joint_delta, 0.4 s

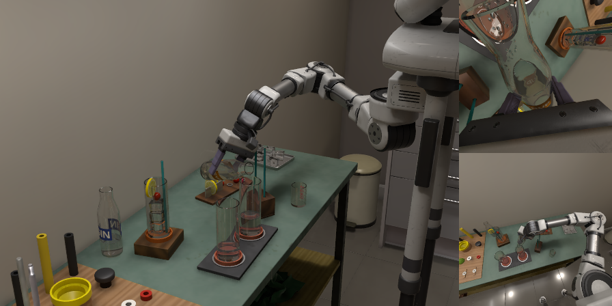R joints 40 100 -82 128 -99 71 -53, 654 229 1011, 36 32 -88, 47 75 47, 56. Torso joints 652. Base. Camera -78 1536 1701, 44 -81 -39, -88 -47 -1

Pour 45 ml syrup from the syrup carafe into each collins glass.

R506464508467581493464490 B500500500
